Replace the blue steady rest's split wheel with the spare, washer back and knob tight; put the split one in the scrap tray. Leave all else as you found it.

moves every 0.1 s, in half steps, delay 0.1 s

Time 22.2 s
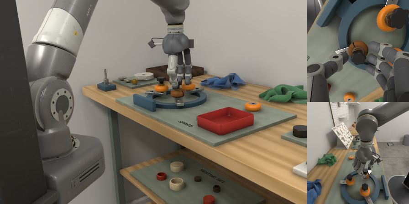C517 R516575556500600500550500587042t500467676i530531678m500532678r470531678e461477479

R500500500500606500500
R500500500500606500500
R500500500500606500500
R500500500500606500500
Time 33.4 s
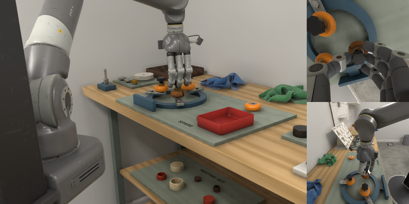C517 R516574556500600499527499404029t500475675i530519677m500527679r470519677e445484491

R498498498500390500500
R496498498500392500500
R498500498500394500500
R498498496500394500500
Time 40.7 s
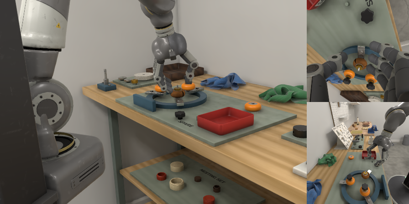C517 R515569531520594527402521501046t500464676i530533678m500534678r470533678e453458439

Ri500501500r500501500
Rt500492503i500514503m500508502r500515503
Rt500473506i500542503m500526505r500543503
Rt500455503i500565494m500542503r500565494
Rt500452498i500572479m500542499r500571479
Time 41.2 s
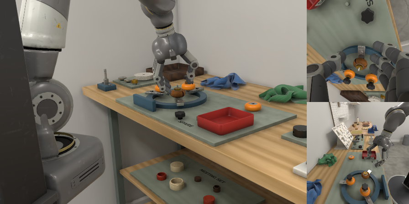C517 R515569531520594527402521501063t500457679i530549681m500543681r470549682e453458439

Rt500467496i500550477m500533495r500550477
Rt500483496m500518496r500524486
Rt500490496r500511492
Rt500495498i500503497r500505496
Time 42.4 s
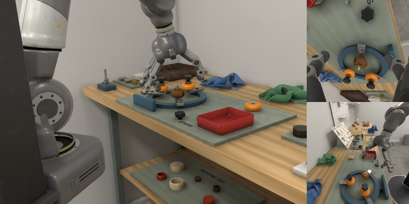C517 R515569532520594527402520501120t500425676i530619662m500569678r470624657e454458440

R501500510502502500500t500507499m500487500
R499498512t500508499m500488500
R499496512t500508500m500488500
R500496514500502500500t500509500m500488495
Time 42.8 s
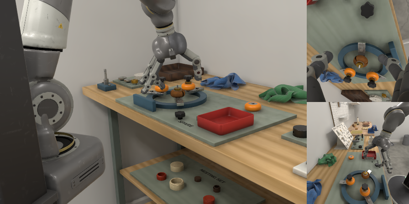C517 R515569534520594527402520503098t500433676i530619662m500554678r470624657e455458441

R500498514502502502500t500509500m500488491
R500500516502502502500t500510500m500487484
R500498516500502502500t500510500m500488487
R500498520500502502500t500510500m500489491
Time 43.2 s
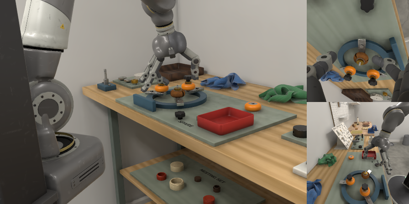C517 R515568538519594527402519504070t500443676i530619662m500537665r470624657e457459443

R500498520500504502500t500512493m500491497
R502498520500504502500t500512488m500496499
R502498522500502504500t500512485m500496500
R502498522500502504500t500512487m500498500
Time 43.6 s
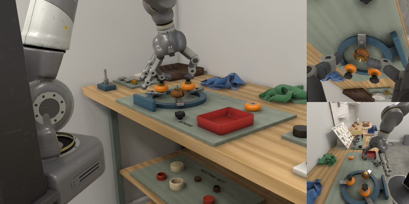C517 R515568542518595526402517507046t500458668i530619662m500527660r470624657e460461446

R500500522498504504500t500510492
R500500522497504506500t500507497
R500500520495502506500t500505500
R502500516495502506500t500494504i500505495m500497499
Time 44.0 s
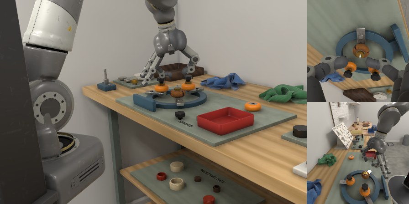C517 R515568547515596524401513509033t500469657i530619662m500526660r470624657e463463451

R500500516495502506500t500502501i500506495m500500501
R500502514493502505500m500501500
R501502512493502505500i500504497m500501500
R501502510493500507500t500503499i500503497
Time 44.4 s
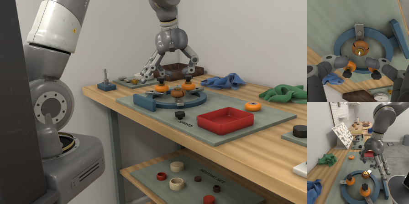C517 R515568550511597519401509510032t500470659i530623659m500525660r470624657e466466455

R501502510493500507500
R503504510491502507500
R501506510491502507500
R501504510491500507500
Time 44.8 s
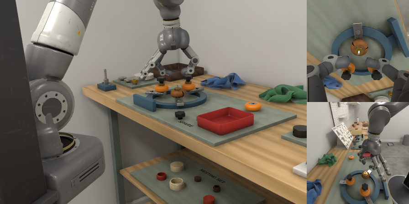C517 R515569553506599513401504510030t500472658i530625657m500525660r470624657e470469460

R501504508491500507500
R501504508491500507500
R501506506493502507500
R499506506493502505500
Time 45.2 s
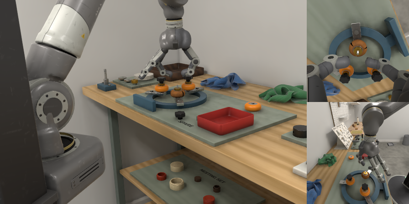C517 R516569554500600507401500510030t500472658i530625657m500525660r470624657e474473465

R499506506493500505500
R501506506496500504500
R504506504496500504500
R500504502496500504500
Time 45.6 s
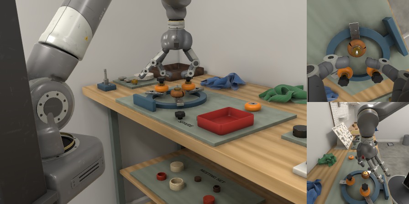C517 R516571555497600503401496511030t500472658i530625657m500525660r470624657e476476468

R500506504
R500506502498500502500
R500504500
R500504500
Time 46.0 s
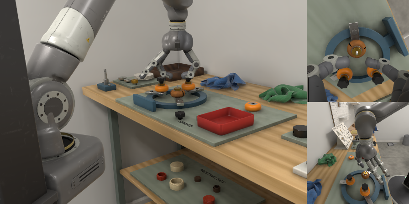C517 R516572556495600501401495511030t500472658i530625657m500525660r470624657e477478470

R500502500
hold
hold
R500510500
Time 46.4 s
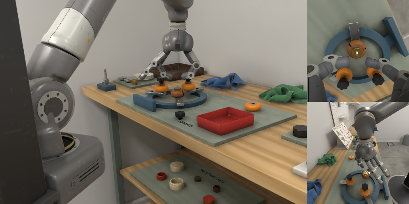C517 R516573556495600500401495511030t500472658i530625657m500525660r470624657e477478470

R500520500
R500530500
R500534500
R500532500
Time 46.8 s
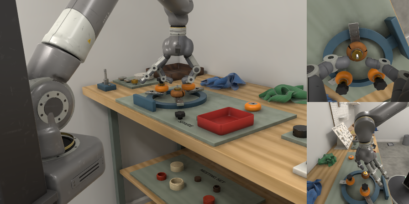C517 R516577556495600500401495511030t500472658i530625657m500525660r470624657e478479470

R500524500500502500500
R500512500
hold
hold
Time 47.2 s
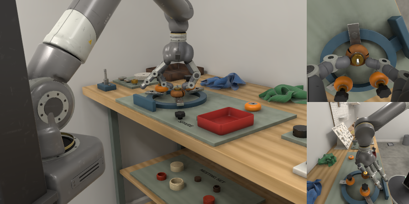C517 R516582556495600500401495512030t500472658i530625657m500525660r470624657e479480472

Rt500508500m500492500
Rt500500499i500499501m500499500
Rt500502499i500494505m500497499r500497503
Rt500503500i500500501m500495500r500500499
Rt500503500i500501499m500496500r500501499
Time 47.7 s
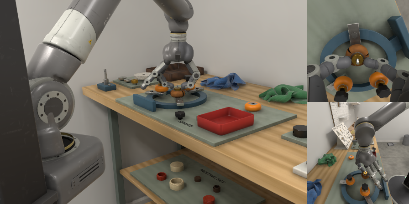C517 R516582556495600500401495512022t500475658i530622659m500521659r470622659e479480471

Rt500504500m500496500
Rt500499500m500500501
Rt500501499i500498501m500497499r500497502
Ri500493506m500496498r500494506
Rt500502499i500492506m500496498r500493506
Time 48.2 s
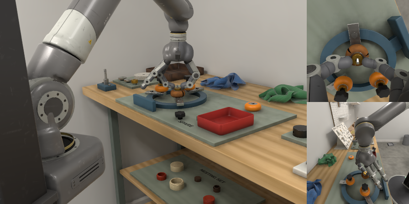C517 R516582556495600500401495512018t500477658i530623658m500518660r470623658e479480471

Ri500493505r500492506
Ri500492506r500492506
Rr500492506
Ri500495504r500492505
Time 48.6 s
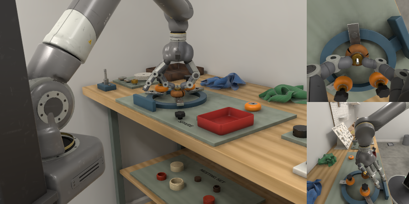C517 R516582556495600500401495512018t500477658i530613665m500518660r470614666e479480471

Ri500493504
hold
Rr500498501
R500496500
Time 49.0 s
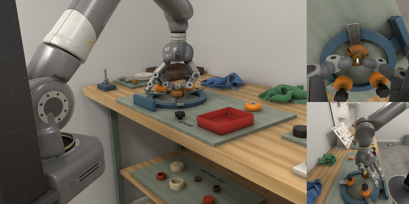C517 R516582556495600500401495512018t500477658i530606670m500518660r470607670e479480471

R500488500
R500480500t500503499i500500501
R500476498
R500476500
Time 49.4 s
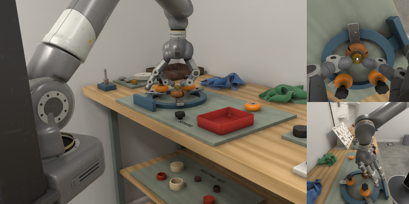C517 R516578556495600500401495512018t500477658i530606671m500518660r470606670e478479471

R500478500
R500482500
hold
hold
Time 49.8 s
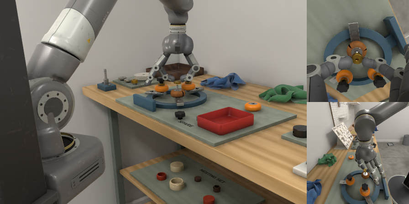C517 R516574556495600501401495512018t500477658i530606671m500518660r470606670e477478470

hold
R500482500t500502499i500500499m500496499
R499466494i500502498m500497499r500502499
R493464473500496500500i500504497r500503498
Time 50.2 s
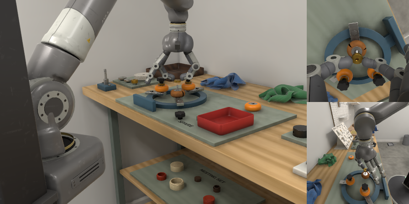C517 R516572556495600500401495512018t500477658i530605671m500518660r470606670e477478470

R486476448500494500500i500505497r500504498
R479488417500492500500t500501499i500505497r500504498
R475504397500490500500i500504498r500504498
R476530405500490500500i500503498r500503498
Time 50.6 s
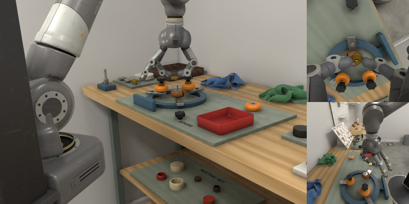C517 R512568542495600501400495507018t500477658i530611668m500518660r470611668e472470461

R482558426498492502500i500502499m500498499
R490582459i500502499r500502498
R498590484i500502499
R498580496500500500500i500501499
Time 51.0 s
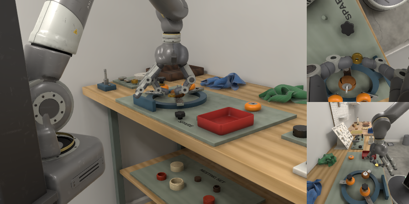C517 R509585528495600500400495502018t500477658i530615665m500518660r470614666e470467454

R498562500i500501499r500501499
R500542500
R500528500
hold
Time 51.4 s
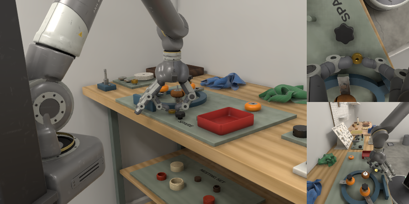C517 R508595528495600500400495502018t500477658i530615665m500518660r470614665e474470457

R500502500
hold
hold
R500500500500498500500t500501500
R500500500500496500500m500499500
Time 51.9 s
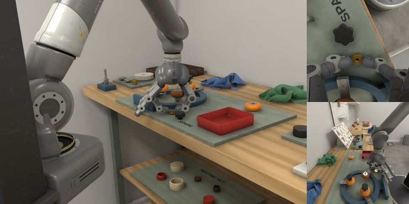C517 R508596528495600500400495502018t500477657i530615665m500518660r470614665e474470457

Rt500499500m500501500
Rt500497500m500502500
Rt500496500m500504500
Rt500492500i500504497m500510500r500504497
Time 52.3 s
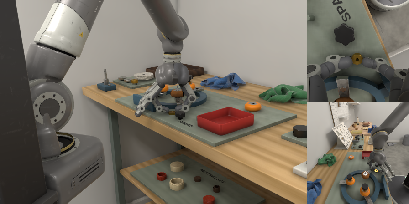C517 R509596528495600500400495500020t500476658i530615665m500519660r470614665e474470457

Rt500494500i500507495r500507495
R500496500t500496500i500507494m500506500r500508494
R500482500500502500500i500505495r500506495
R500468500500504500500i500503497
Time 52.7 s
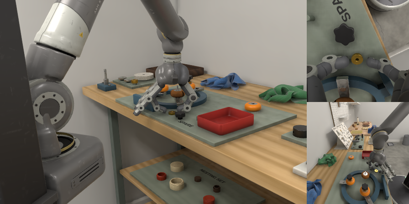C517 R508595528495600500400495500035t500470657i530621660m500528660r470622660e473469456

R500458502502508498500i500503498r500502498
R500454504502514496500
R501454510507530495500
R502458516513548491500
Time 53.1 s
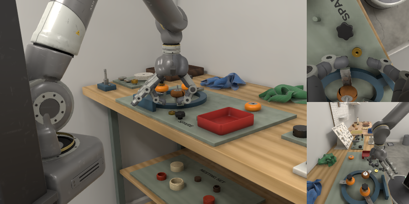C517 R509587529496600502400496507036t500469658i530625657m500528660r470624657e470467454

R504460519517558490500
R504458519521560492500
R504458521523560494500
R504458521525560495500
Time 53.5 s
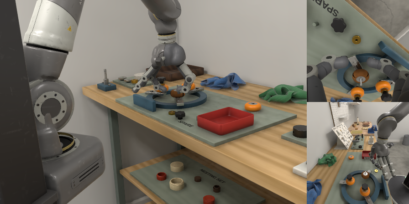C517 R510576534507599515414498551036t500469658i530625657m500528660r470624657e459461448

R502462518525556497500
R502464516522550498500
R503474512518538502500
R503484510512524501500
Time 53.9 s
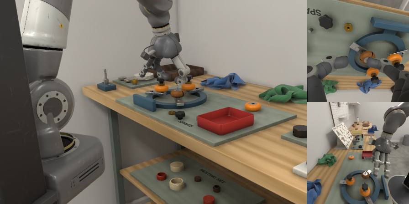C517 R511569537517595526438490578036t500469658i530625657m500528660r470624657e453459444

R502492504506512501500
hold
hold
hold
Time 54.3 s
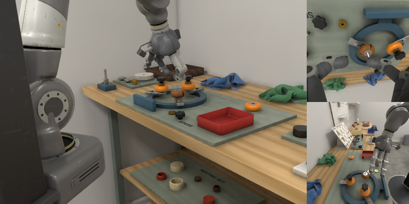C517 R511567539519594529448485584036t500469658i530625657m500528660r470624657e451458443

Rt500500501
Rt500493508i500495504m500507507r500496504
Rt500477518i500485512m500526517r500485512
Rt500455519i500476516m500548518r500474517
Rt500451511i500474516m500552509r500474516
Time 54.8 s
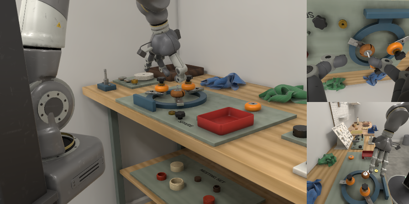C517 R511567539519594529448485584066t500456671i530616664m500545673r470616664e451458443

Ri500479511m500535501r500480510
Rt500481498r500489505
Rt500489497m500505499
Rt500493498
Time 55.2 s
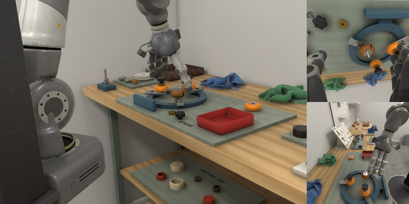C517 R511567539519594529448485584151t500414678i530593678m500589678r470593677e451458443

Rt500501499i500495500m500496500r500495500
R500500502502504500500t500512500i500487500m500488500r500487500
R500498504502508502500m500488500r500488500
R501498506504514504500t500510500i500490500m500489500r500488500
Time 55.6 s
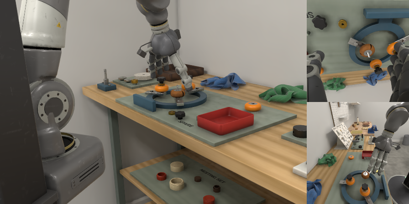C517 R511567539520594530449484585141t500416677i530582679m500581679r470582678e451458443

R503500508503518506500t500507500i500489500m500489500r500488500
R503500508505524509500t500506500i500489500m500489500r500488500
R503498512507528509500t500506500i500489500m500489500r500488500
R502496514507532509500t500506499i500489500m500489500r500488500
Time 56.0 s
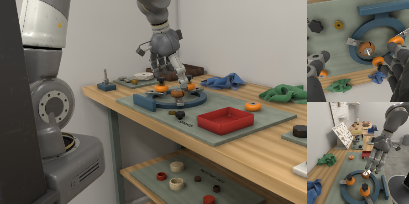C517 R512567541519594529464479591119t500425677i530569678m500568678r470567678e452459445

R502496514507534511500t500507499i500489500m500489500r500488500
R503498512507534513500t500508499i500489500m500489500r500488500
R503498512507534513500t500509500i500489500m500489500r500488500
R505498513505534511500t500510500i500489500m500489500r500490500
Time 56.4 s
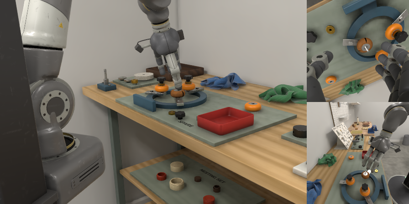C517 R512566544519594529491472596098t500433676i530556678m500555678r470553678e453459447

R504498515505534511500t500511500i500495500m500495500r500495500
R502498514505534513500t500511500i500495500m500495500r500497500
R503500512505534513500t500510500i500496500
R504500515505534513500t500510500
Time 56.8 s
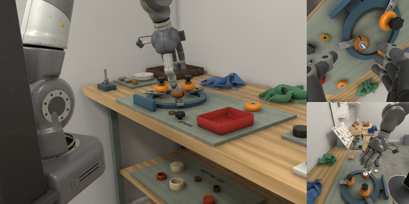C517 R513566547518594528519469593079t500445676i530547678m500547678r470546678e454460450

R502500514503536512500t500501500m500498500r500498500
R504500515501536512500t500502500r500499500
R504500515499534512500t500502500i500499500r500499500
R504502515497532512500
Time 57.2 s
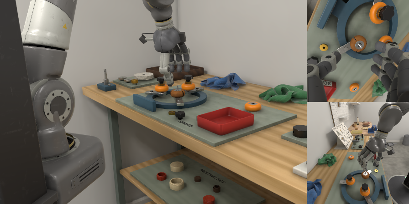C517 R514565550516596525546471584072t500450676i530545678m500545678r470544678e456462455

R502504514496532514500t500501500
R502504514492532513500t500502500i500499500m500499500r500499500
R505506513488532515500i500500499m500500499r500501500
R505510513484530514500r500501500
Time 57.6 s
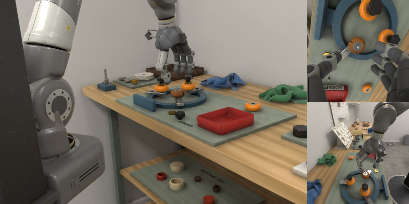C517 R514566553511598516568480570069t500452676i530544679m500544678r470544678e459467463

R505512513485526512500
R503512510487520509500
R501512508491516507500
R502512504493510505500
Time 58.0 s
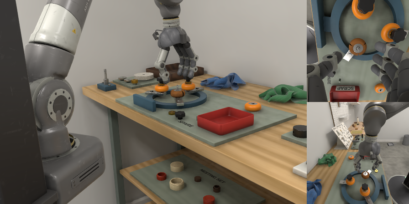C517 R515569555504600505582494558068t500452676i530544678m500544678r470545678e462472472

R502510502496506502500
hold
R500502500
hold
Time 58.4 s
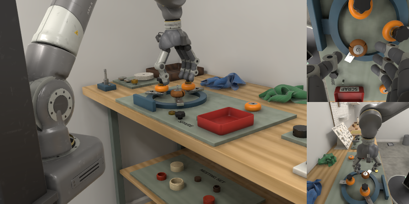C517 R515571555503600502584496554068t500453676i530544678m500544678r470545678e463474474

R500500500
hold
hold
hold
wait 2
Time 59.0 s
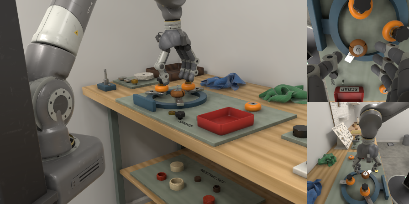C517 R515571555503600502584496554068t500453676i530544678m500544678r470545678e463474473

R498512500
R498526500
R500540500
R500548500t500504500i500496501m500496501r500496500
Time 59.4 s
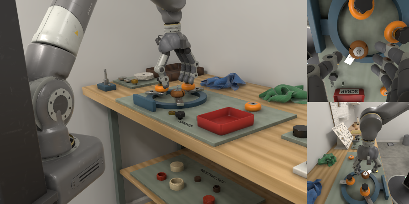C517 R515576555503600502584496554068t500453676i530544678m500544678r470545678e464475475

R500544500t500512500i500488501m500488501r500488500
R500532500t500512500
R500516500t500504499i500499499m500499499r500498499
Rt500503499i500502499m500499499r500501499
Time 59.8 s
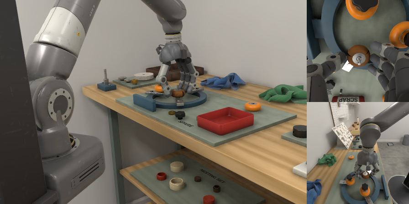C517 R515583556503600502584496554053t500462676i530535679m500538679r470535678e465476476

Ri500502499m500498499
Rt500507499i500496500m500493500r500496500
Rt500507499i500495500r500495500
Rm500493499
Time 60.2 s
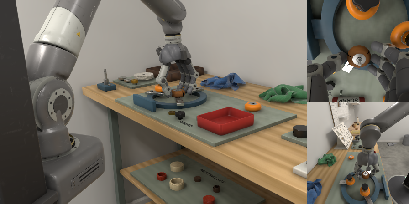C517 R515583556503600502584496554052t500464675i530534678m500539679r470534677e465476476

Rt500506499i500497500m500491499r500497500
Rt500506499i500497500m500490499r500497500
R500498500
R500486500t500507499
R500472500i500499500m500489498r500499500
